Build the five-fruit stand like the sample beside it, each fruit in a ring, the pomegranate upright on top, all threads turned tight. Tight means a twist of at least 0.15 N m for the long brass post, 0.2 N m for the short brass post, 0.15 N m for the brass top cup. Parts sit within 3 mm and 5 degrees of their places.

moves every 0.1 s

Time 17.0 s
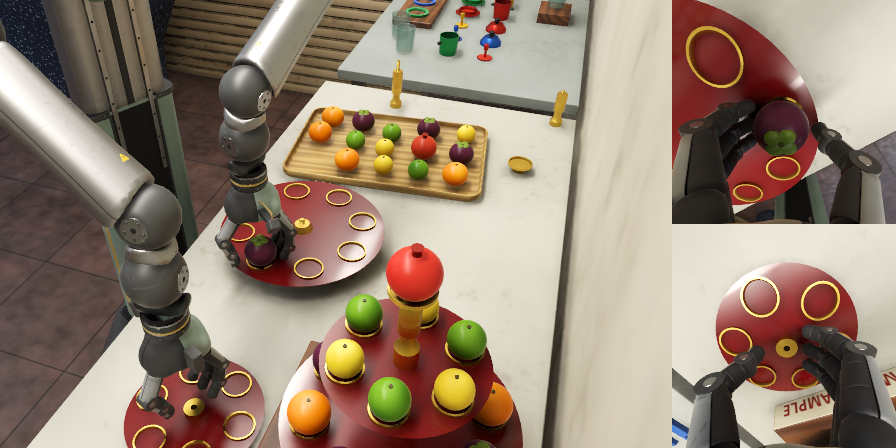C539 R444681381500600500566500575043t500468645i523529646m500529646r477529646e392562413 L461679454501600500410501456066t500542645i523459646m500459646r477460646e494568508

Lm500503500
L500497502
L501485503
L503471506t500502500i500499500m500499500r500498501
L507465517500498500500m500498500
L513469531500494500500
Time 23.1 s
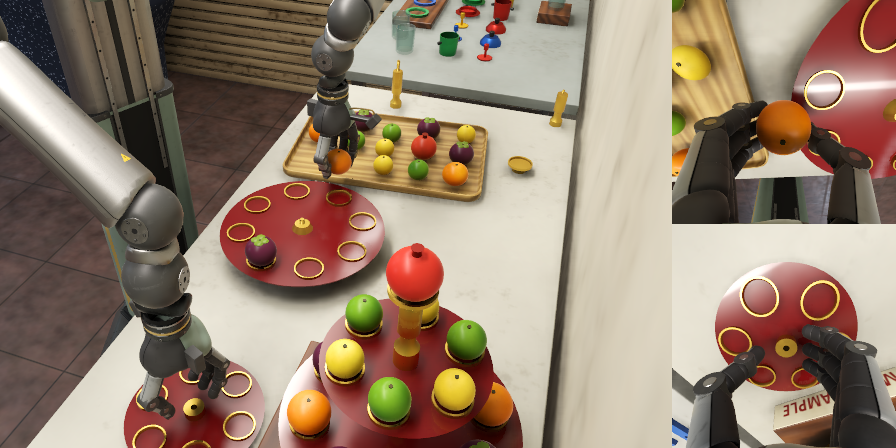C539 R444681381500600500566500575043t500468645i523529646m500529646r477529646e392562413 L494672514500600500455500411039t500528645i523474646m500471646r477474646e531563564

L488494451
L489495450
L489496449
L489497449
L489498450
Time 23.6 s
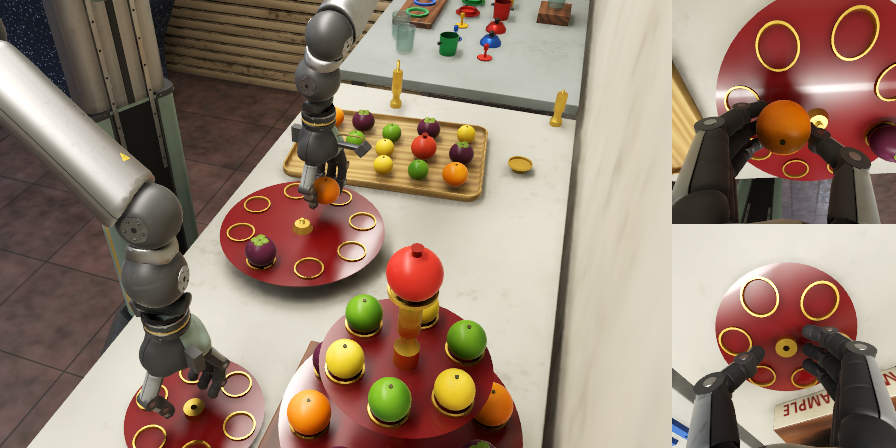C539 R444681381500600500566500575043t500468645i523529646m500529646r477529646e392562413 L488670483500600500455500411039t500528645i523474646m500471646r477474646e523564539

L490498450
L489499450
L489499452
L490500455
L493500463
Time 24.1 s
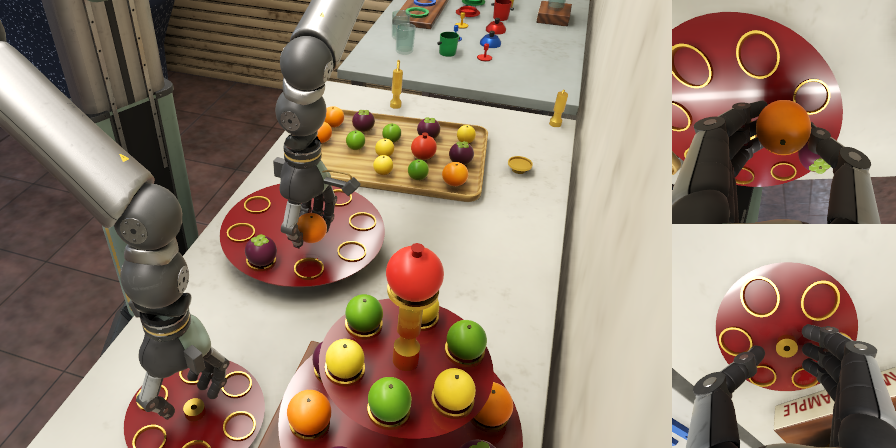C539 R444681381500600500566500575043t500468645i523529646m500529646r477529646e392562413 L482670456500600500455500411039t500528645i523474646m500471646r477474646e506565517

L495500476499499500500
L498499489
hold
hold
L500499502
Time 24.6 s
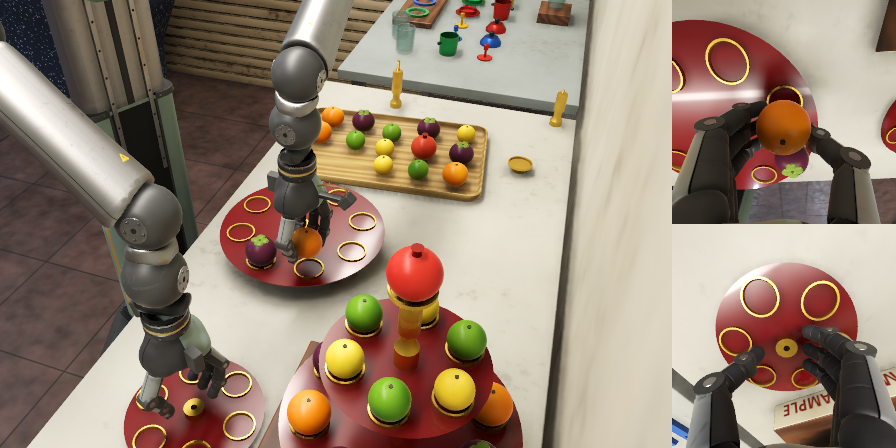C539 R444681381500600500566500575043t500468645i523529646m500529646r477529646e392562413 L481670449500600500455500410039t500528645i523474646m500471646r477474646e501565512

hold
hold
L500499503
hold
hold
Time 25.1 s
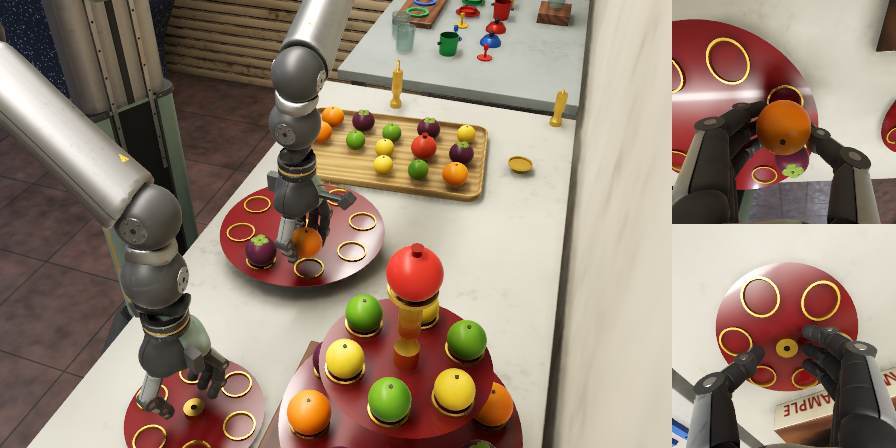C539 R444681381500600500566500575043t500468645i523529646m500529646r477529646e392562413 L481670449500600500456500410039t500528645i523474646m500471646r477474646e501565512

L500499502
hold
hold
L501509500
L502519498
L501520498
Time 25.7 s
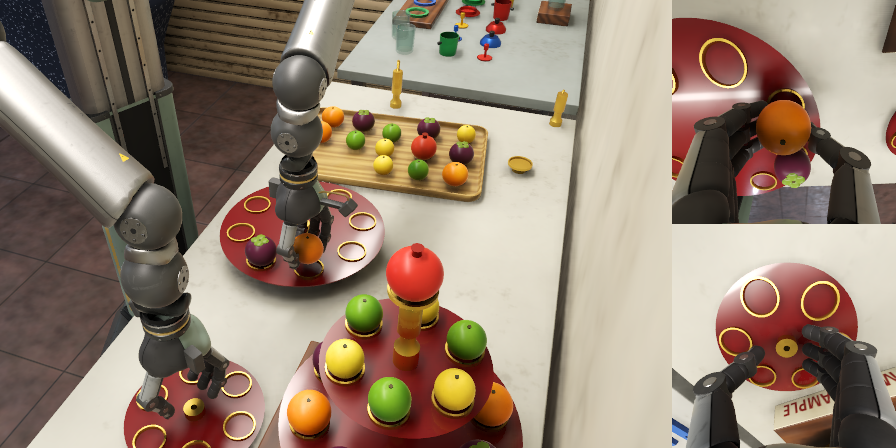C539 R444681381500600500566500575043t500468645i523529646m500529646r477529646e392562413 L482674448500600500455500410039t500528645i523474646m500471646r477474646e499568512

L500515500t500496499m500504500
L500508502t500499500i500501500m500501500
L500504502t500501500i500499501m500499500
L500504502500501501500r500499500
Lt500501500i500498501m500499500r500498500
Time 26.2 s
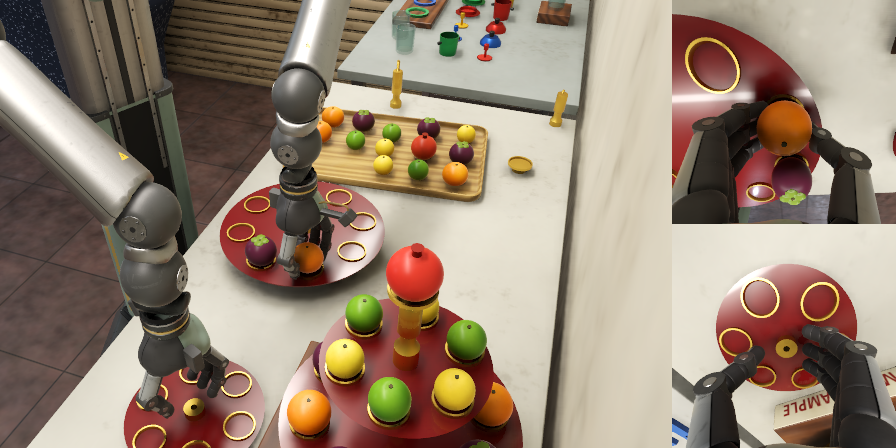C539 R443681382501600500566500575043t500468645i523529646m500529646r477529646e392562413 L482678448501600500455500411041t500530645i523474645m500471646r477474646e497569510

Li500497502m500498500
Lt500503500i500495502m500496500r500496500
Lt500507500i500490502m500493500r500493500
Lt500512499i500484502m500490500r500490500
Lt500514499i500479502m500490500r500490500
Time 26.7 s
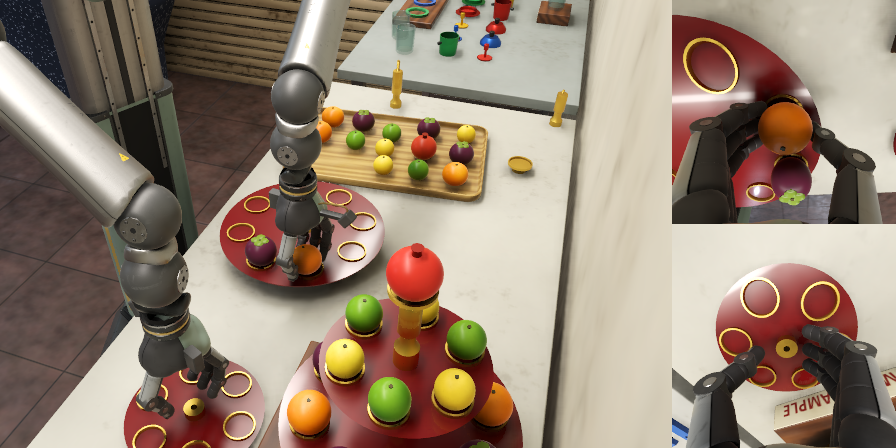C539 R443681381501600500566500575043t500468645i523529646m500529646r477529646e392562413 L482678448501600500455500411053t500535645i523472645m500465646r477467646e496569510

L501503503t500508500i500478502m500494500
Lt500503500i500490500m500498500
Li500497500r500498500
hold
Li500501500
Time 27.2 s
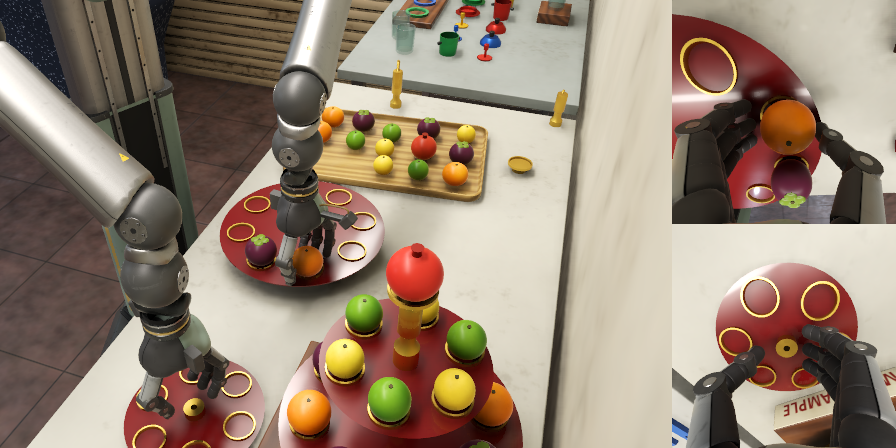C539 R444681381501600500566500575043t500468645i523529646m500529646r477529646e392562413 L482679448500600500455500411066t500543645i523455646m500460646r477460646e497570510

Li500502500
Li500503500
Li500504501
Li500504501m500499501
Li500504501
L500498501i500505500
L500486501i500505500
L501473502i500503500
L506467508499499500500i500499500
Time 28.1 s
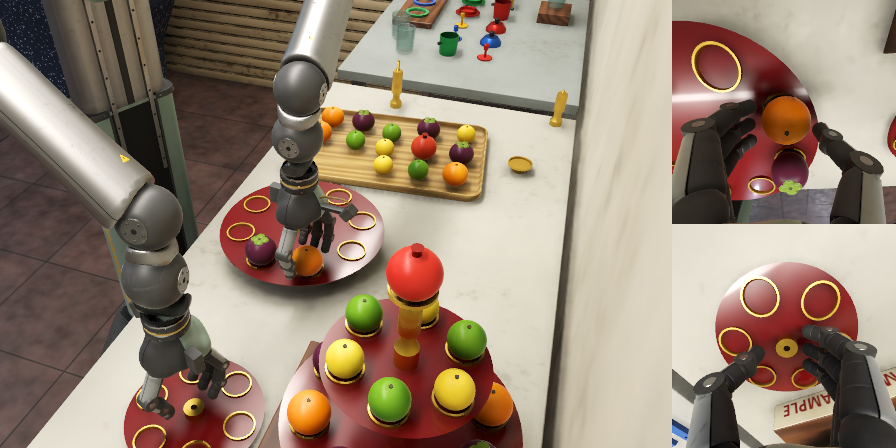C539 R444681381500600500566500575043t500468645i523529646m500529646r477529646e392562413 L482673448500600500455500411067t500543645i523461647m500459647r477460646e499567511

L512470517500498500500t500501500i500497500m500500499r500498500
L521477528500496500500
L530484536500495500500
L534490541500494501500m500499500
L534494541500493501500
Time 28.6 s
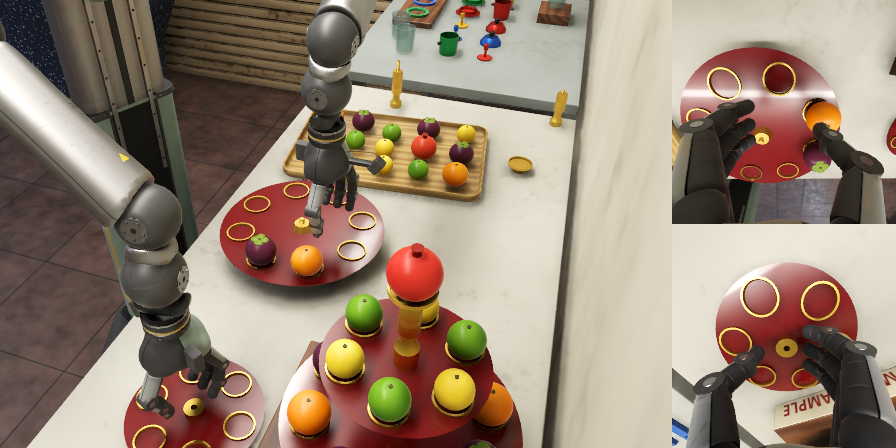C539 R444681381500600500566500575043t500468645i523529646m500529646r477529646e392562413 L494662463500600499462499407067t500543645i523458647m500459646r477459646e516560527

L534498541501492500500e525493538
L533500541501492500500
L533501541500491500500
L534502541500491500500
L535504542500491500500
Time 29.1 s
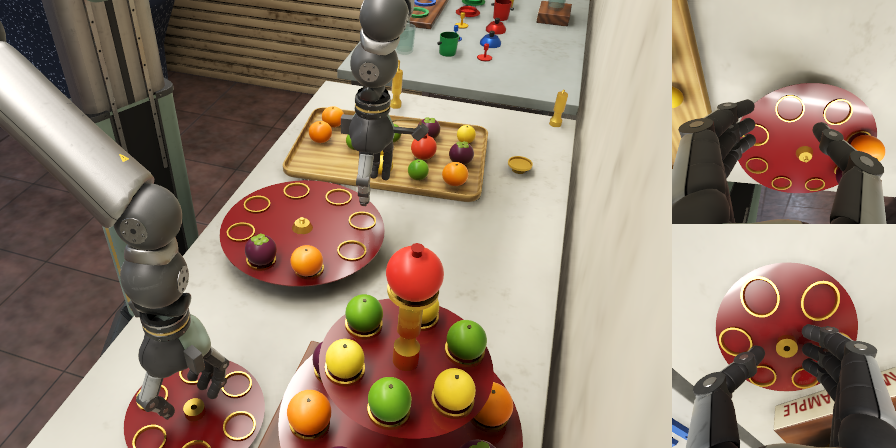C539 R444681381500600500566500575043t500468645i523529646m500529646r477529646e392562413 L513662485500600500477500403068t500543645i523458647m500458647r477458646e529558550

L534505541500491500500
L534505541500490500500
L533505540500491500500
L532506540501491500500
L533508541500491500500
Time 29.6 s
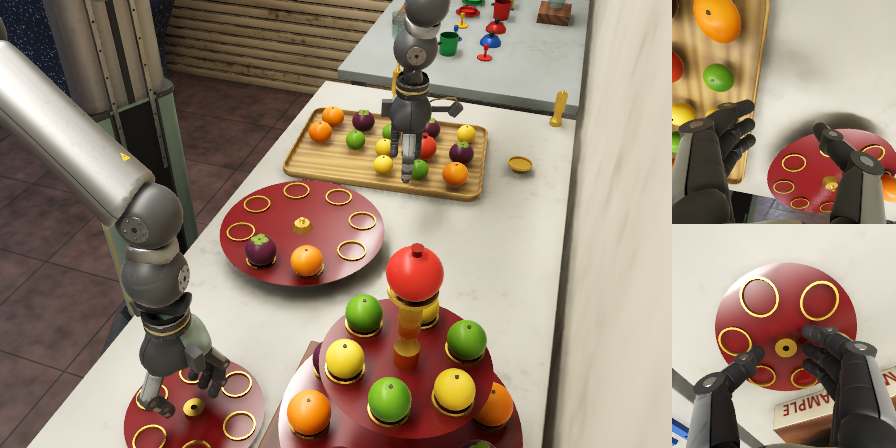C539 R444681382500600500566500575043t500468645i523529646m500529646r477529646e392562413 L530665505500600500493500400068t500543645i523458647m500458647r477458646e533557572

L533508540500491500500
L534509541500491500500
L533509540500492500500e499498523
L532510540500493500500
L533510539500493500500
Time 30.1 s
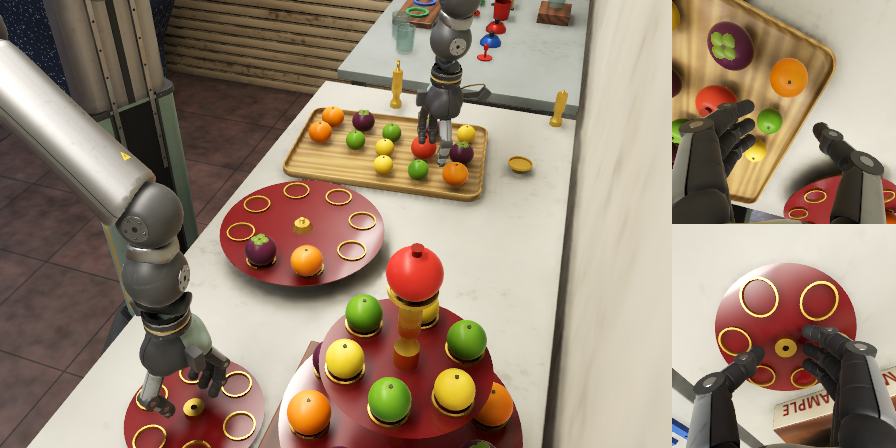C539 R444681382500600500566500575043t500468645i523529646m500529646r477529646e392562413 L550671529499600500511500401068t500543645i523458647m500458647r477458646e533557588

L531511538500493500500
L527510533500495499500
L520509526500497499500
L513506518
L506503509
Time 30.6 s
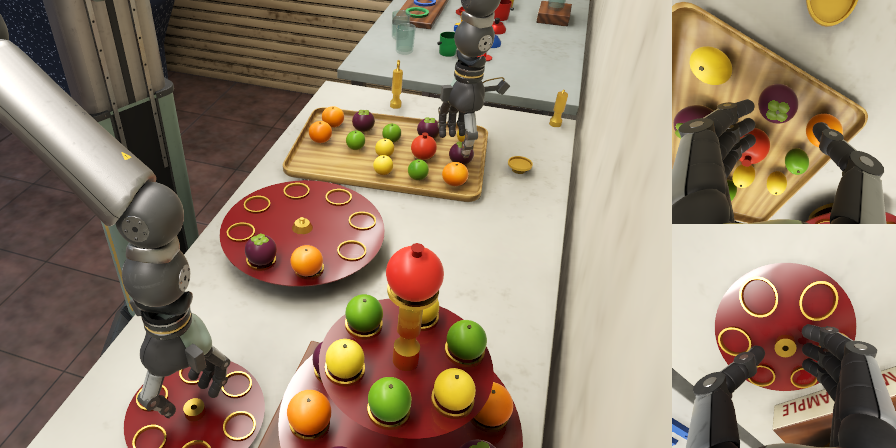C539 R444681382500600500566500575043t500468645i523529646m500529646r477529646e392562413 L563676545500600500519500402068t500543645i523458647m500458647r477458646e531558595

L502501504
hold
hold
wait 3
L499498499
hold
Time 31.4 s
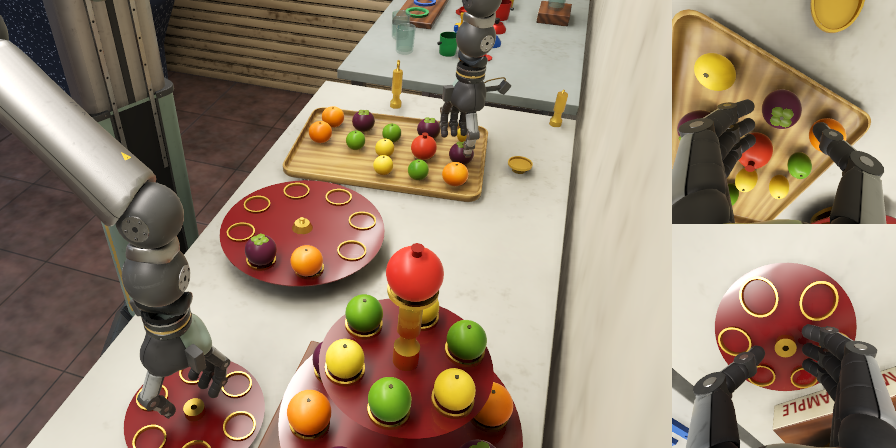C539 R444681382500600500566500575043t500468645i523529646m500529646r477529646e392562413 L565677546500600500519500402068t500543645i523458647m500458647r477458646e531559595

L498498499
hold
hold
L500509500
L500518500
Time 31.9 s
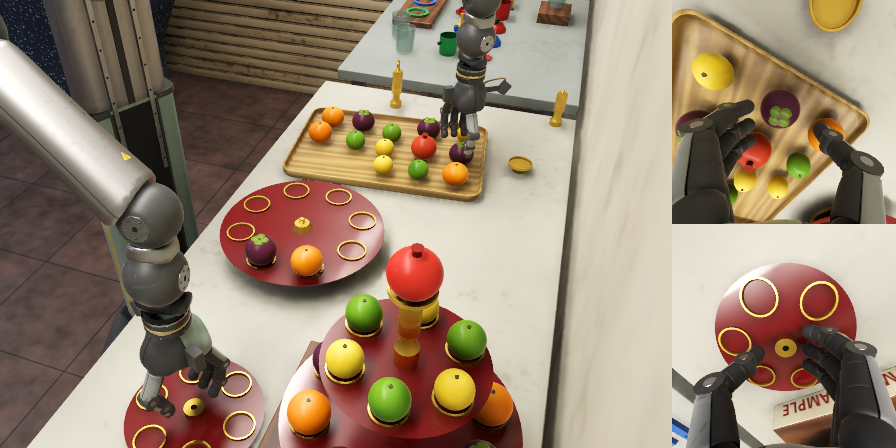C539 R444681382500600500566500575043t500468645i523529646m500529646r477529646e392562413 L565678546500600500519500402068t500543645i523458647m500458647r477458646e531559594

L499522499
L499520500t500498500i500502500m500502500r500502500
L499515500t500495500i500505500m500505500r500505500
L499511500t500491500i500509500m500509500r500509500
L499505500t500489500i500511500m500511500r500511500
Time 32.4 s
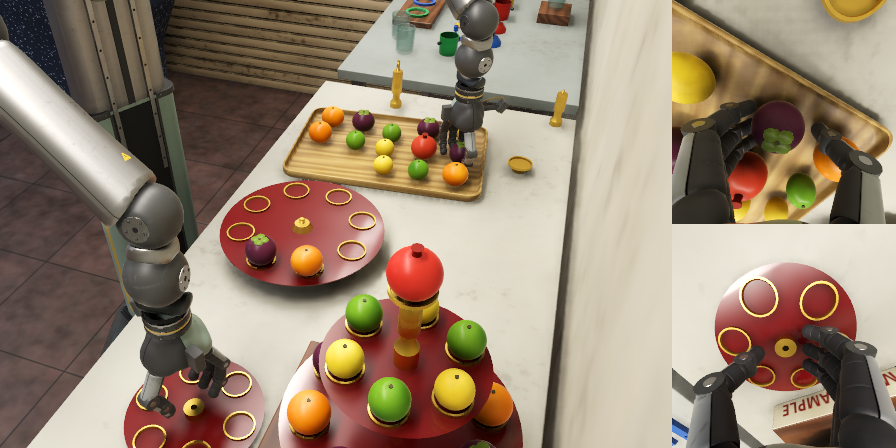C539 R444681382500600500566500575043t500468645i523529646m500529646r477529646e392562413 L565688545500600500518500402060t500540645i523462647m500462647r477462646e531565589

L499501501t500488500i500512500m500512500r500512500
Lt500488500i500512500m500512500r500512500
Lt500499500i500501500m500501500r500501500
L499498499t500497499i500501499m500502499r500500499
L498486498t500495499i500500499m500504499r500499500
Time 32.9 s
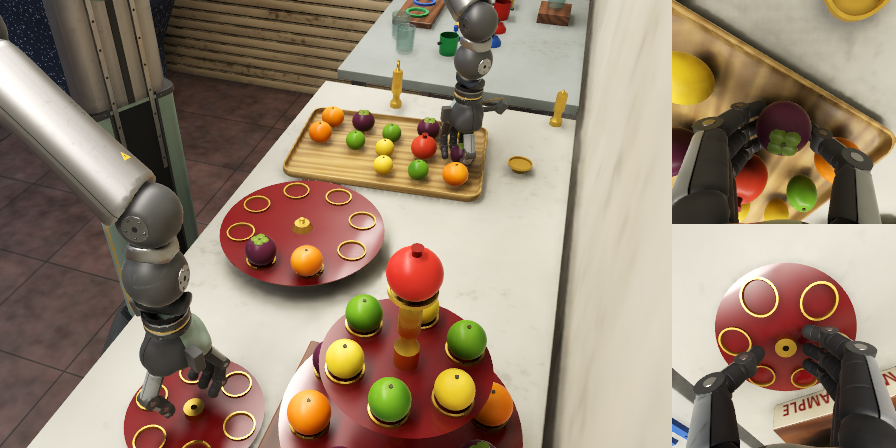C539 R444681382500600500566500575043t500468645i523529646m500529646r477529646e392562413 L565689545500600501519501402043t500531645i523471647m500470647r477473646e531565589

L496473496i500502499m500504499
L488466487t500494499i500504500m500505499r500502500
L479467477m500506499r500503500
L474472468i500505500e504488489
L471478463t500494499
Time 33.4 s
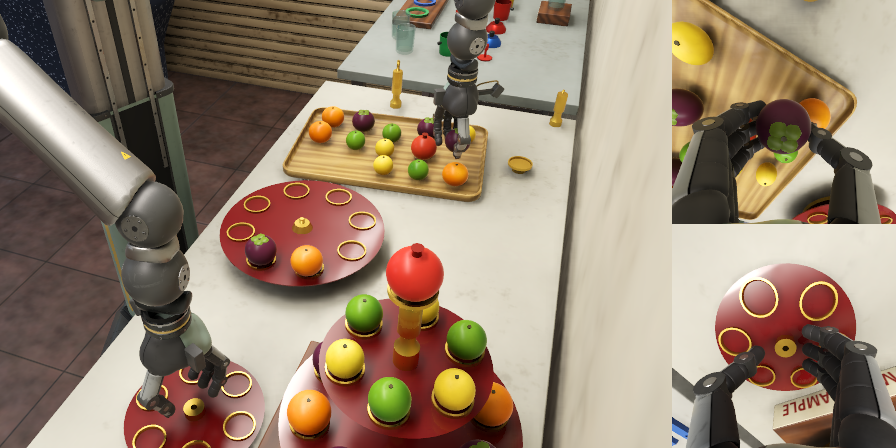C539 R444681382500600500566500575043t500468645i523529646m500529646r477529646e392562413 L559675538500600500519500402041t500529645i523472647m500471647r477475646e532558591

L469483460m500506499
L469487461
L469489460
L468490460
L467492459
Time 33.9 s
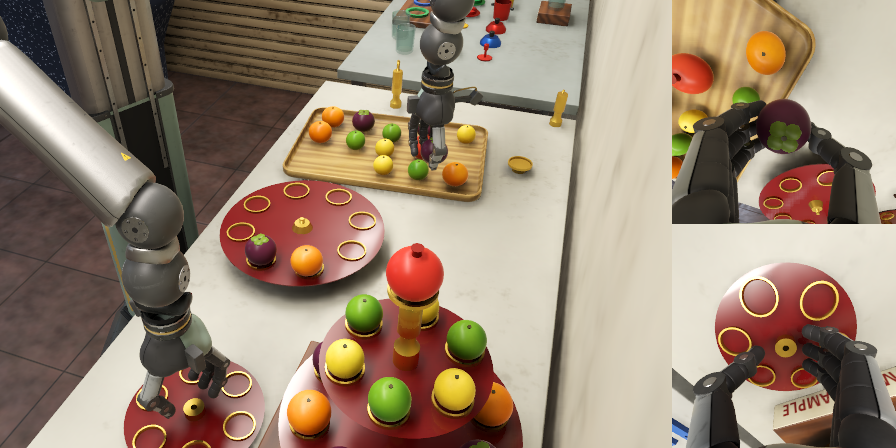C539 R444681382500600500566500575043t500468645i523529646m500529646r477529646e392562413 L541667514500600500519500402040t500529645i523472647m500471647r477476646e533558577

L468494459
L468495460
L468496459e493503457
L468497460
L468498459
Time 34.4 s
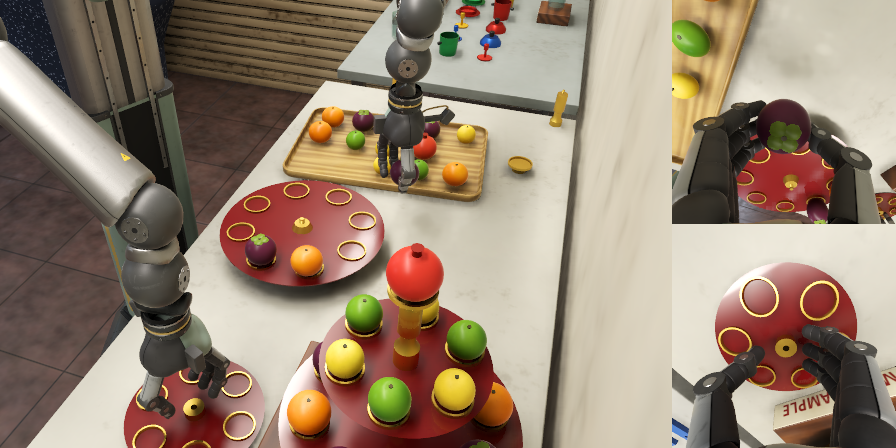C539 R444681381500600500566500575043t500468645i523529646m500529646r477529646e392562413 L526665493500600500519500402040t500529645i523472647m500471647r477476646e530560557

L468500460
L468502461
L468503460
L469505461
L472507465
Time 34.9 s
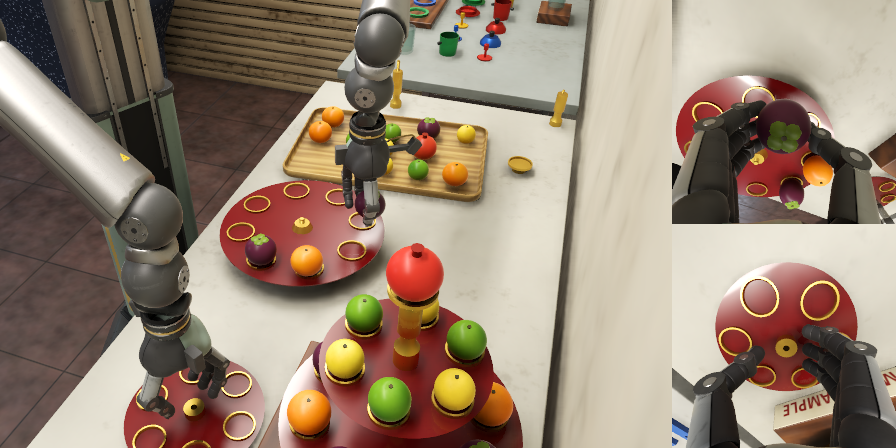C539 R444681381500600500566500575043t500468645i523529646m500529646r477529646e392562413 L507667468500600500519500402040t500529645i523472647m500471647r477476646e520564534

L478507473500500500500
L485505483
L492503491
L498501498
hold
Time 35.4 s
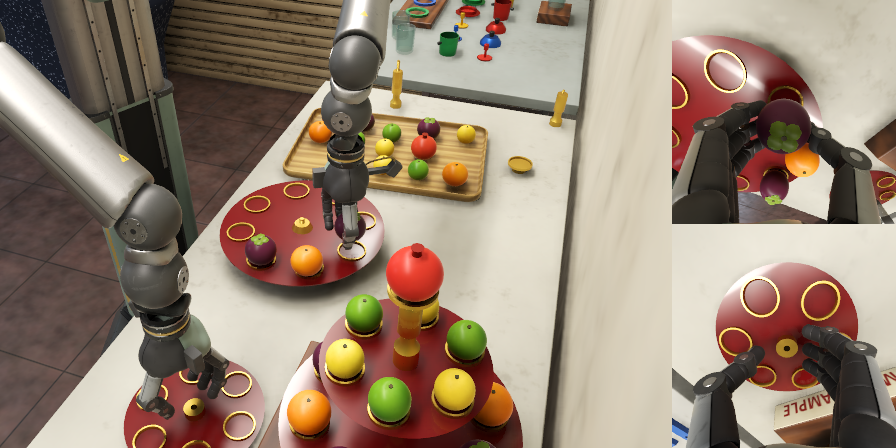C539 R444681381500600500566500575043t500468645i523529646m500529646r477529646e392562413 L500670458500600500519500402040t500529645i523472647m500471647r477476646e512567524

hold
hold
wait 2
L500499502
hold
L500499503
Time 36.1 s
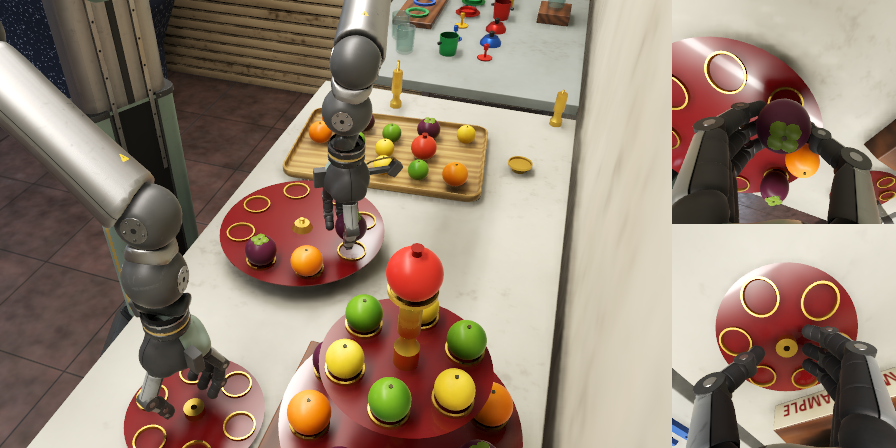C539 R444681381500600500566500575043t500468645i523529646m500529646r477529646e392562413 L500670459500600500519500402040t500529645i523472647m500471647r477476646e512567524

L500499502
hold
hold
L500509500
L501519498
L501520499
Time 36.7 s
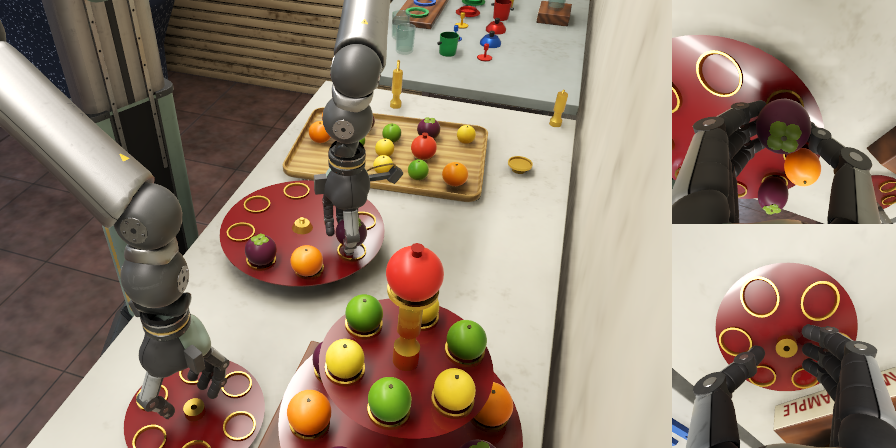C539 R444681381500600500566500575043t500468645i523529646m500529646r477529646e392562413 L500674458500600500519500402040t500529645i523472647m500471647r477476646e511569523

L500515500t500496499m500505499
L499508501t500499500i500501500m500502500
Lt500501500i500500501m500499500
Li500499501r500499500
Lt500501500i500498501m500499500r500498500
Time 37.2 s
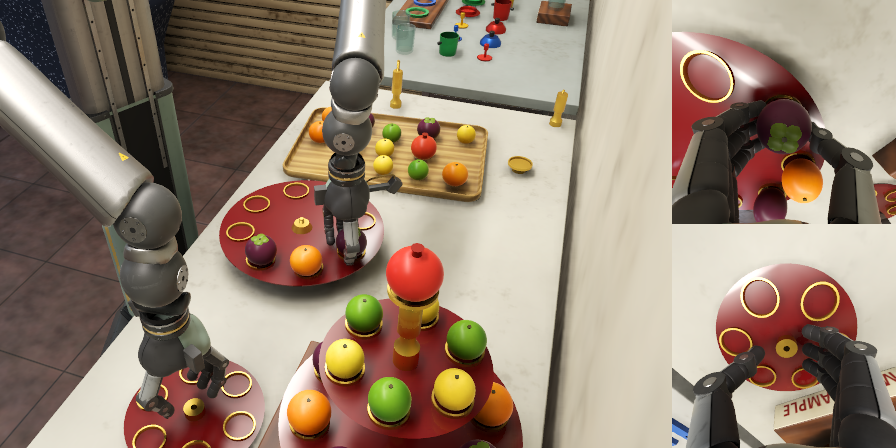C539 R443681381501600500566500575043t500468645i523529646m500529646r477529646e392562413 L500678458501600500519500402043t500530645i523472646m500470647r477476646e509571522

Lm500499500
Lt500503500i500496501m500496500r500496500
Lt500507500i500492501m500492500r500491501
Lt500510499i500487500m500488499r500488500
Lt500509500i500486500m500488500r500488501
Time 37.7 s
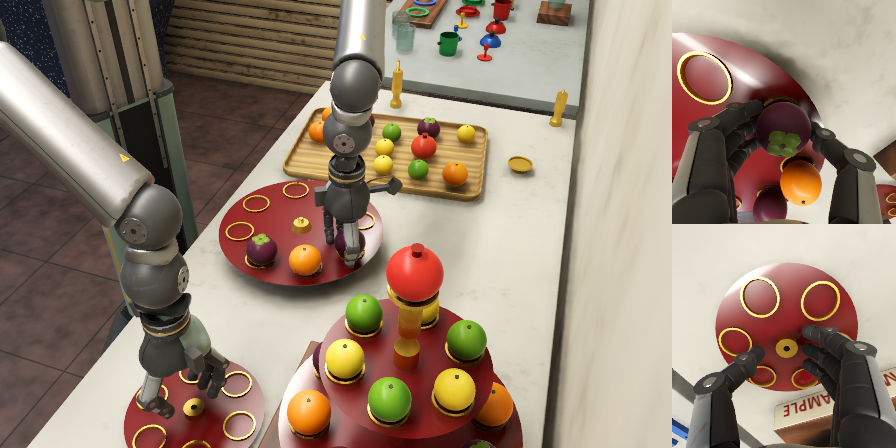C539 R444681381500600500566500575043t500468645i523529646m500529646r477529646e392562413 L501679458500600500518500402055t500536645i523466647m500463647r477468647e508571522

Li500487499m500494500r500492500
Lm500499500r500495500
Li500496500m500503500r500496500
L500500502i500503500
Li500506501m500503500r500497500
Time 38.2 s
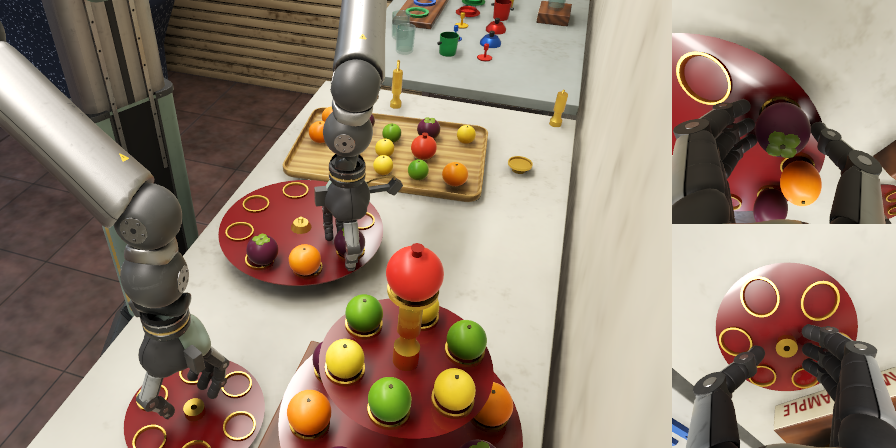C539 R444681381500600500566500575043t500468645i523529646m500529646r477529646e392562413 L500679458500600500519500402066t500541645i523455646m500458646r477460647e509571522

Lm500503500
Lm500503500
L500497501i500504500r500501500
L500484501m500500501
L501470503i500502500m500499500
L507466510
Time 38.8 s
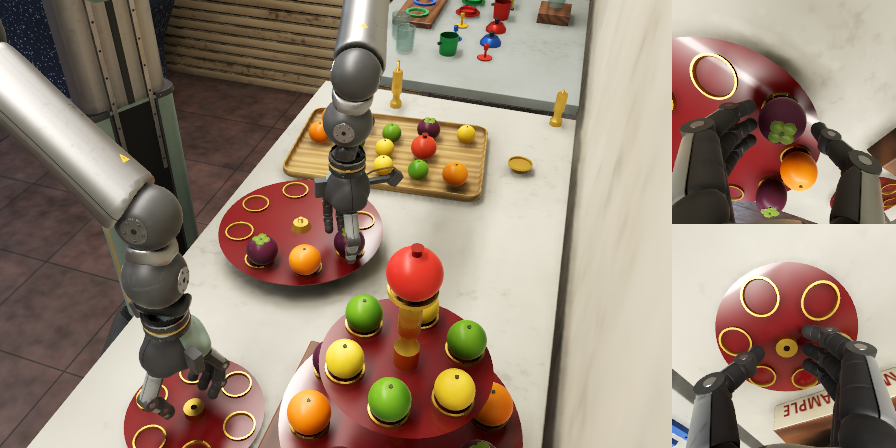C539 R444681381500600500566500575043t500468645i523529646m500529646r477529646e392562413 L501672458500600500519500402063t500541645i523460647m500460647r477459647e511568524

L514469519500499500500t500502500i500498500m500498500r500499500
L524476529m500498500
L532486538500498501500t500502500
L536494543500498501500r500499500
L537500544500498500500i500499500
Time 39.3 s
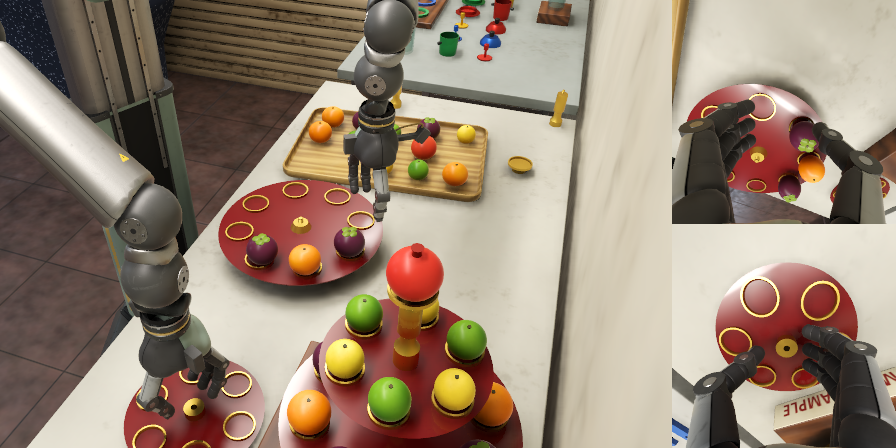C539 R444681381500600500566500575043t500468645i523529646m500529646r477529646e392562413 L514662474500600500521500402067t500543645i523459647m500459647r477459647e525561541

L535504543500497500500t500501500e516494538
L535506543500497500500
L536508543500497500500
L535510542500497500500
L536512543500497500500
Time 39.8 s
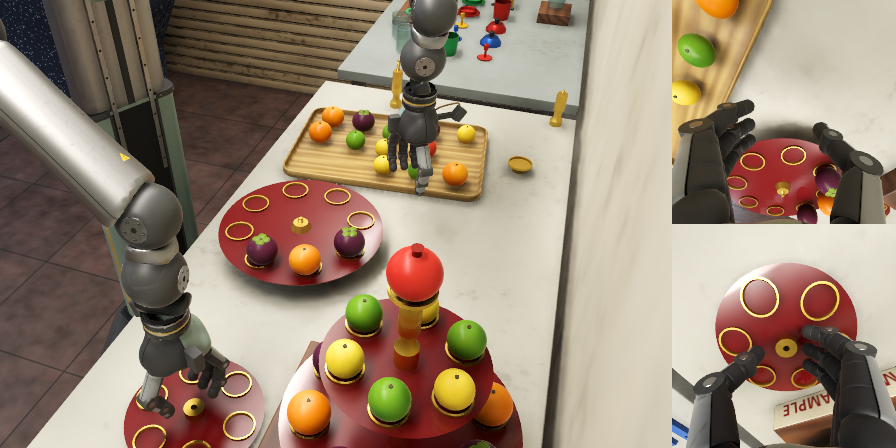C539 R444681381500600500566500575043t500468645i523529646m500529646r477529646e392562413 L534666497500600500527500404067t500543645i523458647m500458647r477458647e532560563

L534512541500497500500
L534514540
L534516541500498500500
L531516538500498500500
L526515532500498500500
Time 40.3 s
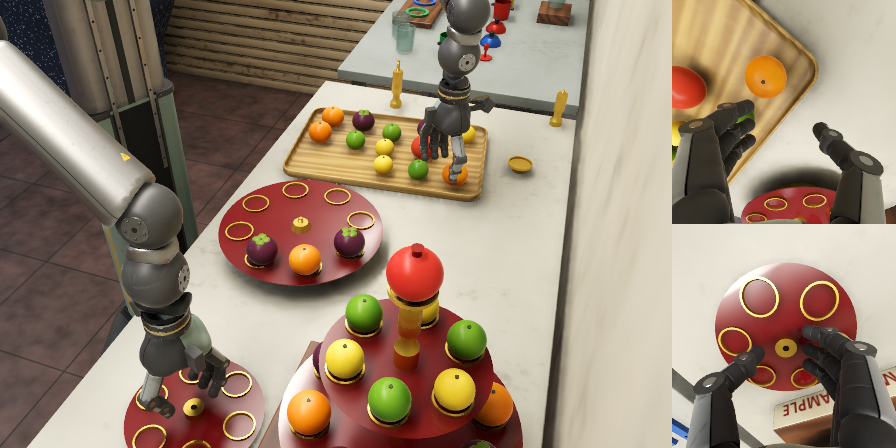C539 R444681382500600500566500575043t500468645i523529646m500529646r477529646e392562413 L553674519499600500531500405067t500543645i523458647m500458647r477458647e532561578

L518511522
L509506512
L504502505
L500500502
hold
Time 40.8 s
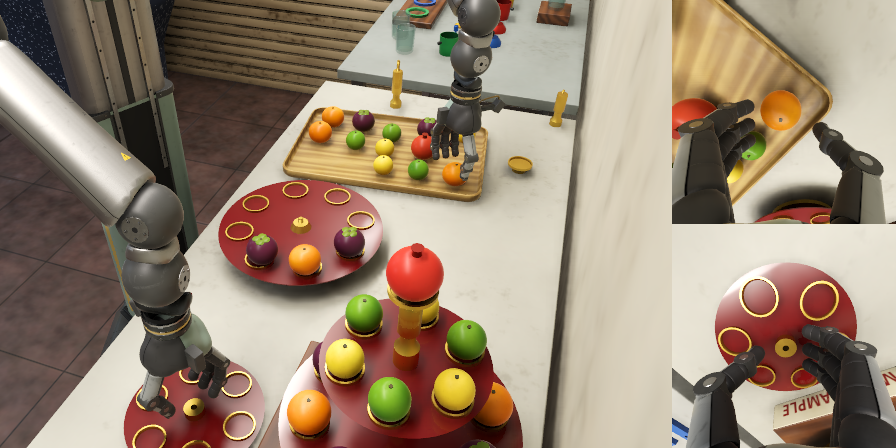C539 R444681382500600500566500575043t500468645i523529646m500529646r477529646e392562413 L558678525499600500531500405067t500543645i523458647m500458647r477458647e532562580

hold
hold
hold
L498499499
hold
L498499499
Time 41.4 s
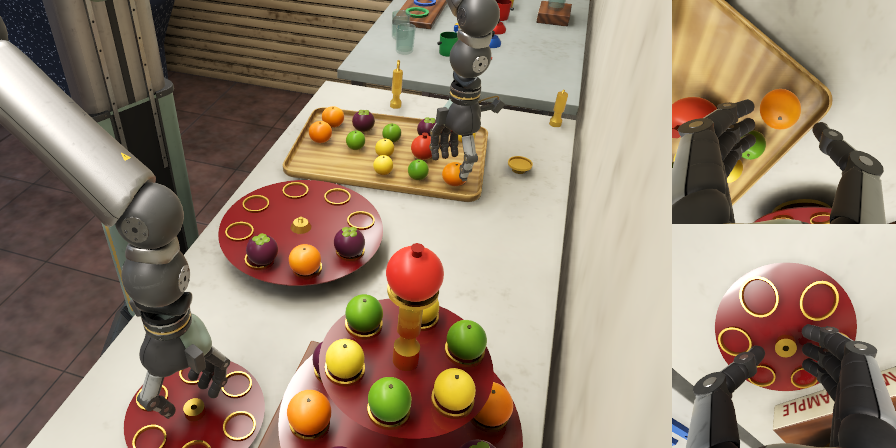C539 R444681382500600500566500575043t500468645i523529646m500529646r477529646e392562413 L558678525499600500532500405067t500543645i523458647m500458647r477458647e532562580

hold
hold
hold
L500508501
L501516501499500499500
L501519501
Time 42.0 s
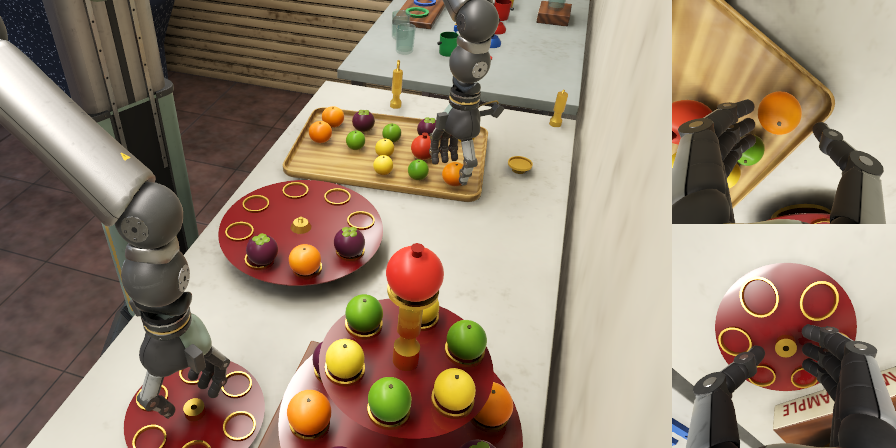C539 R444681382500600500566500575043t500468645i523529646m500529646r477529646e392562413 L558682525500600500532500405067t500543645i523458647m500458647r477458647e532565579

L501518500t500498500i500502500m500502500r500502500
L499515501t500495500i500505500m500505500r500505500
L499510501t500491500i500509500m500509500r500509500
L499505500t500489500i500511500m500511500r500511500
L499501500t500488500i500512500m500512500r500512500
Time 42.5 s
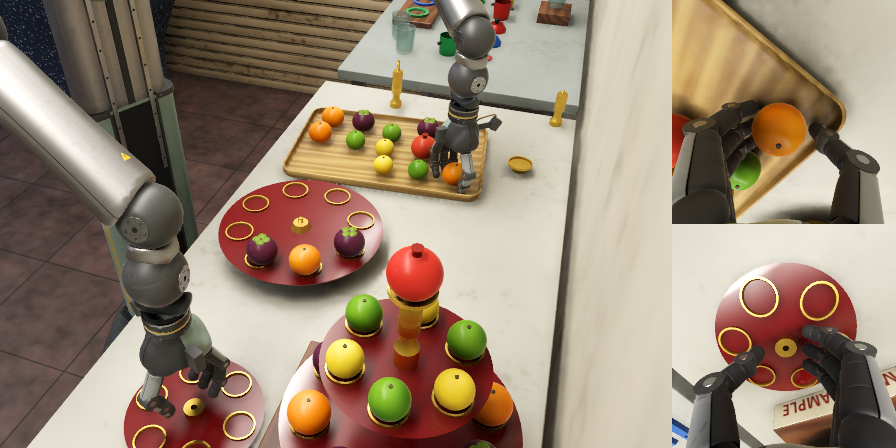C539 R444681382500600500566500575043t500468645i523529646m500529646r477529646e392562413 L559689525500600500532500405058t500538645i523463646m500463647r477464647e530569576

Lt500488500i500512500m500512500r500512500
Lt500499500i500499500m500500499r500499500
Lt500498499i500499499m500501499r500499499
Lt500496498i500499499m500503499r500499499
Lt500493499i500503500m500506500r500504500
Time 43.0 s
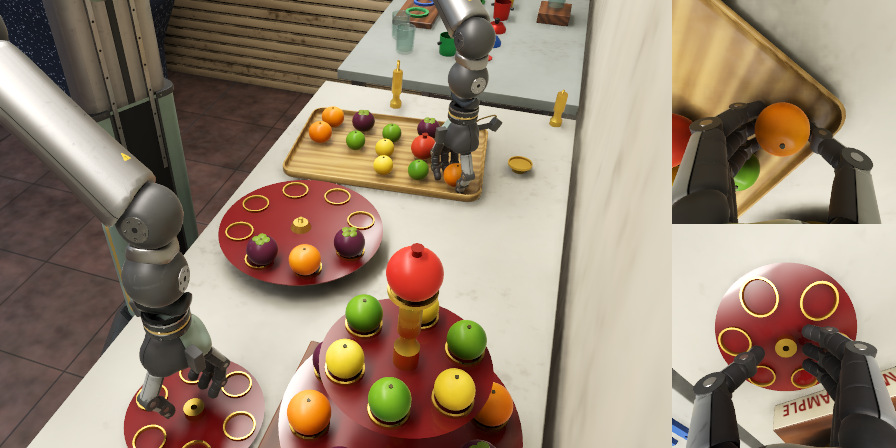C539 R444681382500600500566500575043t500468645i523529646m500529646r477529646e392562413 L559689525500600500531500405044t500529645i523471646m500468646r477472646e530569576

Lt500494499r500504500
Li500504500
Li500504500m500506500r500502500
Lt500495499m500507499
hold
L499497500i500504499r500501500
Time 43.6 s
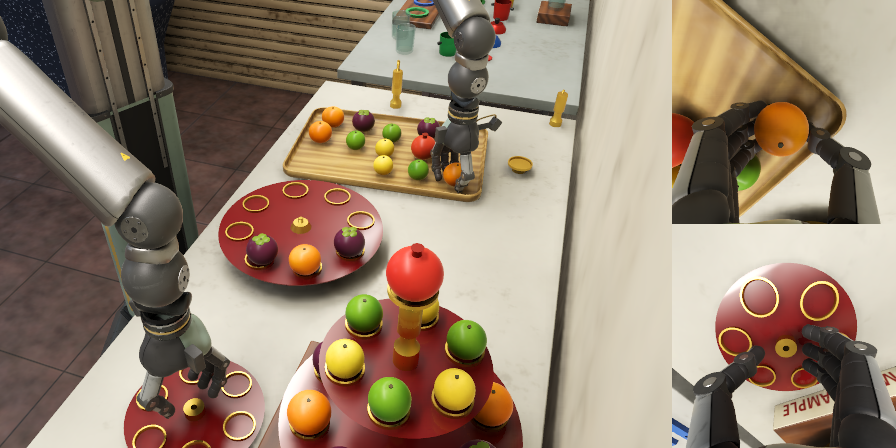C539 R444681382500600500566500575043t500468645i523529646m500529646r477529646e392562413 L559689525500600500532500405041t500527644i523472646m500469647r477476646e530569576

L497485499
L492472497500499500500
L479468492500495500500
L467470486500491500500e503487504
L459477482500488500500
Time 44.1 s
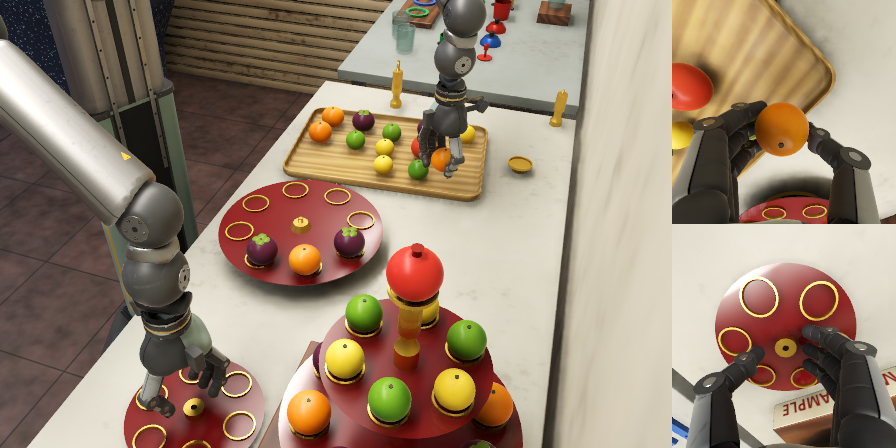C539 R444681382500600500566500575043t500468645i523529646m500529646r477529646e392562413 L549676520500600499541499409040t500527644i523473646m500470647r477477646e532563581

L455481478500486500500
L454486478501485500500
L453488478501484500500
L452489478500482501500
L453491479500482501500
